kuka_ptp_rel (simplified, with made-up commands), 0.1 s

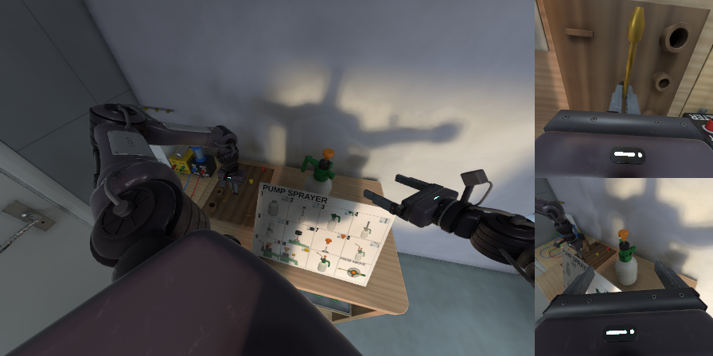R joints 104 39 -118 106 0 11 -89, 537 74 346, 25 89 -37, 96 -27 0, 110. L joints 100 90 -131 91 -59 -1 124, 334 542 62, 0 0 -100, -56 83 0, 6. Torso joints 844. Base. Head 48 48. Camera 107 60 713, 44 50 -75, 75 -67 0

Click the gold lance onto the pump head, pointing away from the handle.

R: PTP_REL {A1 0.02, A2 0.11, A3 -0.02, A4 0.09, A5 0.02, A6 0.01, A7 -0.04}
L: PTP_REL {A1 0.97, A2 0.86, A3 1.66, A4 0.86, A5 -2.80, A6 -0.44, A7 -1.51}
L: GRIP(4.8)
